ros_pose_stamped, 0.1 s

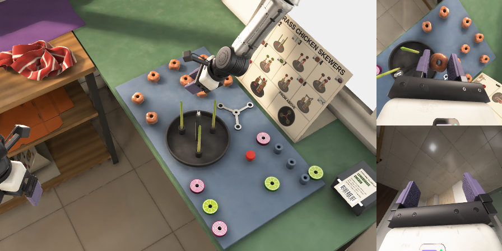R 598 20 396, 0 0 -100, 0 100 0, 94. L 93 346 199, -10 -63 -77, -99 16 0, 39. Base. Camera 917 436 1219, -54 -7 -84, -13 99 0
right_pose: {position: {x: 0.5979, y: 0.0197, z: 0.3961}, orientation: {x: 0.000, y: 1.000, z: 0.000, w: 0.000}}
right_gripper: {position: 0.0940}
left_pose: {position: {x: 0.0930, y: 0.3460, z: 0.1987}, orientation: {x: 0.610, y: -0.715, z: 0.222, w: 0.259}}
left_gripper: {position: 0.0394}
base: {forward: 0.0000, left: 0.0000, turn_left: 0.000}

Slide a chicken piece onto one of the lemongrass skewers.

right_pose: {position: {x: 0.5979, y: 0.0195, z: 0.3962}, orientation: {x: 0.000, y: 1.000, z: 0.000, w: 0.000}}
left_pose: {position: {x: 0.1217, y: 0.3822, z: 0.2257}, orientation: {x: 0.650, y: -0.679, z: 0.236, w: 0.246}}
left_gripper: {position: 0.0320}
